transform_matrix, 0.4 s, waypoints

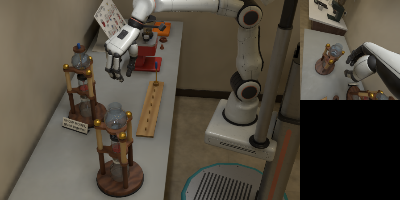R 498 356 452, 1 2 -100, 43 90 2, 25, tips 21 43 176, 34 89 178, 9 90 177, -15 57 93, -30 56 84. Base. Camera -102 1466 1244, 32 -74 -59, -92 -40 -1
matrix: -0.904 0.427 0.011 0.498 0.427 0.904 0.020 0.356 -0.002 0.023 -1.000 0.452; gripper: 0.025; thumb: 0.021 0.043 0.176; index: 0.034 0.089 0.178; middle: 0.009 0.090 0.177; ring: -0.015 0.057 0.093; little: -0.030 0.056 0.084
base: 0.000 0.000 0.000

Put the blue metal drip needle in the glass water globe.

matrix: -0.899 0.439 -0.011 0.531 0.438 0.899 0.013 0.216 0.016 0.007 -1.000 0.422; gripper: 0.026; index: 0.034 0.090 0.178; middle: 0.009 0.090 0.178; ring: -0.014 0.057 0.094
